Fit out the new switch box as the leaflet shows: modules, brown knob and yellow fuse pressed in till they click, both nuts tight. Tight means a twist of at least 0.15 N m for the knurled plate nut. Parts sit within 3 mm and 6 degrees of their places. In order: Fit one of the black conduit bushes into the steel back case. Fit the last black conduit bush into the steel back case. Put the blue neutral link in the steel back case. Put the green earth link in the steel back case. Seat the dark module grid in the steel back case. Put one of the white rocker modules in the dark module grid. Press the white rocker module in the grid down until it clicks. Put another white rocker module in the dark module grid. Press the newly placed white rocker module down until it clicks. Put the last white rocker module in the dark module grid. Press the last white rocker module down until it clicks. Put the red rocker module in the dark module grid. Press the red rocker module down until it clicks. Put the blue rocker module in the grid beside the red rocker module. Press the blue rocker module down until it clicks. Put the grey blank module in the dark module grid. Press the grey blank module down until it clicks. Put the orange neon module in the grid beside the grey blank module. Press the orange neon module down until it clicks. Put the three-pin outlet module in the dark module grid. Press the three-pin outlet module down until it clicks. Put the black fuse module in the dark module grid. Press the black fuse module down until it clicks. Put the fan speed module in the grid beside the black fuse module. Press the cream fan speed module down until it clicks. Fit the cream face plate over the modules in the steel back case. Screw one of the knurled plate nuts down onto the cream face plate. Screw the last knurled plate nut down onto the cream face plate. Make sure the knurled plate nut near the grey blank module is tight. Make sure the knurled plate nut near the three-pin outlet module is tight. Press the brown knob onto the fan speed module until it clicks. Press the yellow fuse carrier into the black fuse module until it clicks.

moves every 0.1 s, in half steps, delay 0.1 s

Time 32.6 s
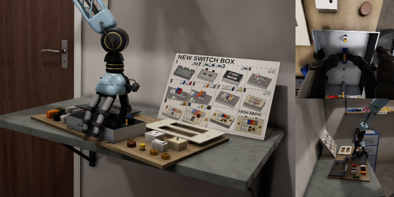C512 R474583535501600499433500426011t500482675i530601674m500516677r470595676e397427535

R500506500
hold
hold
Rt500505499m500493498
R500502500500498500500t500501500m500499500
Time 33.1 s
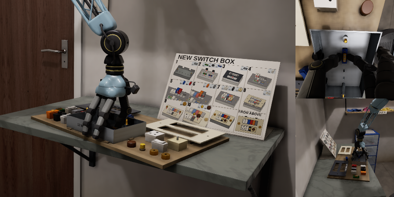C512 R474584535501600500433501426011t500482675i530601674m500516678r470595676e397427535

Rt500499500m500501500
hold
R500502500t500499500m500501500
R500498500499502502500t500498500
R500494500t500494500i500502499m500505500r500502499
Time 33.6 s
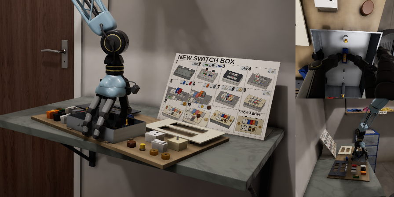C512 R474584535501600500434501425014t500481676i530601674m500518678r470595676e397427535

R500488500t500489500i500512492m500510500r500515492
R498482501500498500500t500491500i500514491r500517491
R497478503500494500500i500514491r500516490
R491472508500482500500t500498500i500513490m500502500r500515489
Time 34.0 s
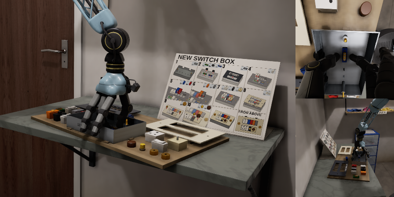C512 R474582535500600500433500426030t500472676i530610668m500526678r470606670e396426535

R483468514500466500500r500513490
R475468522500448500500
R469472526498434499500i500505496r500505496
R467474528498428499500i500504496
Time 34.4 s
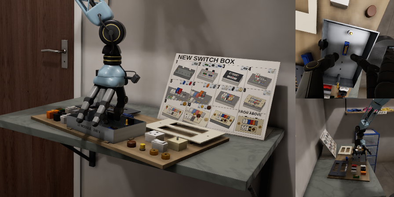C512 R471576538501600500453500412034t500470676i530621661m500528678r470622659e393420532

R464474531500426500500
R464474531499426502500
R464478531499426502500
R466480532500426500500
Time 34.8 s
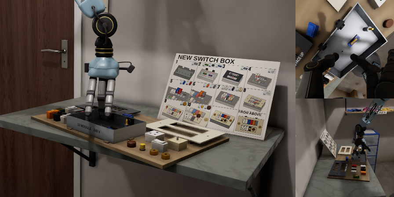C512 R463570544501600500505499400034t500470676i530624657m500528678r470624657e389413527

R466482532500426500500
R466488532500426500500
R464494531499426502500
R464498529499426502500
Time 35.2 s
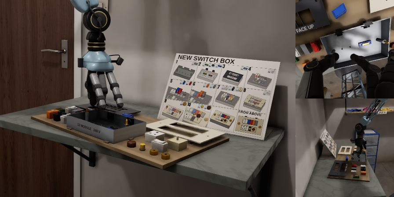C512 R456567551502600500557499418034t500470676i530625657m500528678r470624657e387409522

R464500529500426500500
R464500531500426500500
R466500532500426500500
R466500532500426500500
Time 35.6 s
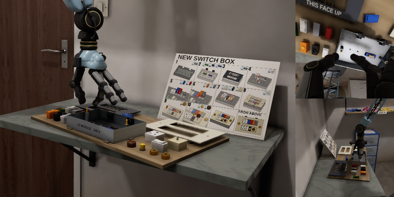C512 R448567557502600500592499460034t500470676i530625657m500528678r470624657e387406519

R464500531500426500500
R464498529500426500500
R464500529500426500500
R466500532500426500500
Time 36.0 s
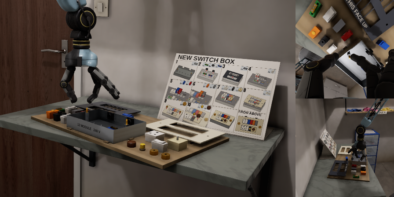C512 R441567564502600501599498514034t500470676i530625657m500528678r470624657e388405516

R466500532500426500500
R466500530500426500500
R464500529500426500500
R464500531502426501500
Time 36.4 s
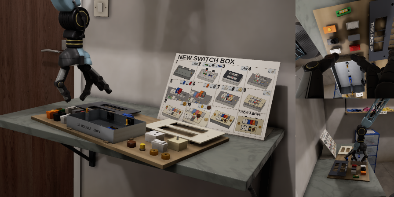C512 R434567570502600501577498564034t500470676i530625657m500528678r470624657e389405515

R464500531501426502500
R466506530500428500500
R466512532500428500500
R464516531500426500500e529518500
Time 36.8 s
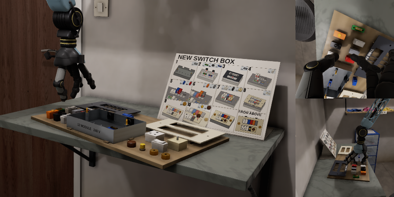C512 R426567577501600502532498595034t500470676i530625657m500528678r470624657e392406514

R466520530502426501500
R466522530502426501500
R464524531500426500500
R466524532500426500500
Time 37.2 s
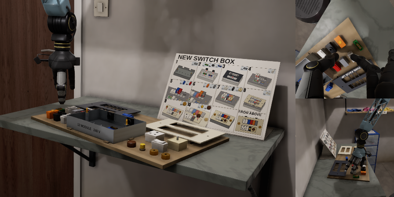C512 R419571583499600502477498597034t500470676i530625657m500528678r470624657e398410515

R466524530501428502500
R469522526501436502500
R474522524502446501500
R482518518502462501500
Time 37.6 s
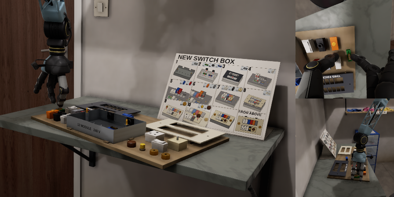C512 R411577590498600502428497569034t500470676i530625657m500528678r470624657e404418518

R491514510500480500500
R496510501500492500500
R498508499
hold
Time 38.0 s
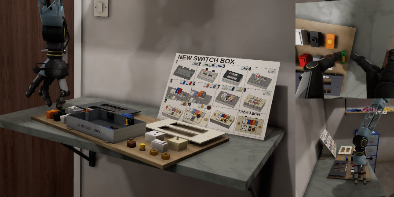C512 R409580592497600501419497558034t500470676i530625657m500528678r470624657e406420520

hold
hold
R500496500
R504494501
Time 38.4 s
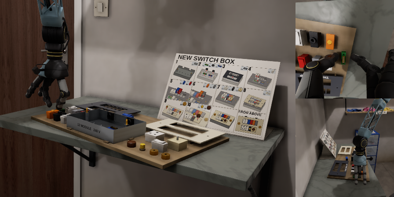C512 R409580592497600501419497559034t500470676i530625657m500528678r470624657e406420519

R506494502
R506496502
R504500501
R502506501
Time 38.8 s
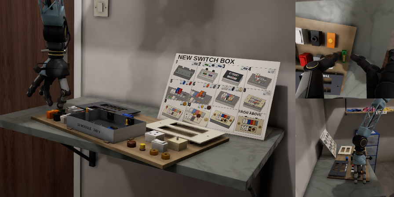C512 R410579592497600502419497559034t500470676i530625657m500528678r470624657e406420519

hold
R500504500
hold
hold
hold
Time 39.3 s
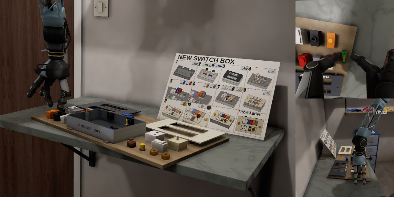C512 R410580592497600501419497559034t500470676i530625657m500528678r470624657e406420520

R501506498501498498500t500503500m500496500
R499512498t500507500m500493500
R498518499500498500500t500510500m500490500
R498522499t500511500m500489500
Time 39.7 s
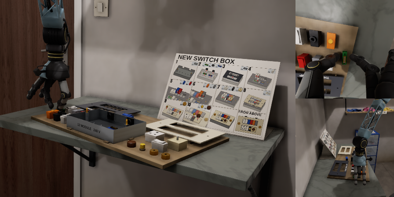C512 R410582592498600502418497558026t500474676i530625657m500523678r470624657e406421520

R498522499t500502499i500500501m500497499
R498516499t500505498i500496503m500492497r500497503
Rt500501500i500499501m500498500r500501500
Rt500505499i500498501m500493498r500498502
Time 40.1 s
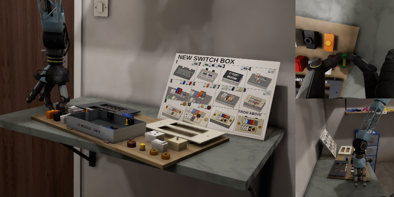C512 R410585592498600501418497557013t500480675i530622659m500516677r470623658e407423522

Rt500508498i500499501m500488496r500495504
Rt500509497i500495504m500485494r500491507
Ri500493505r500492506
Ri500493505r500495504
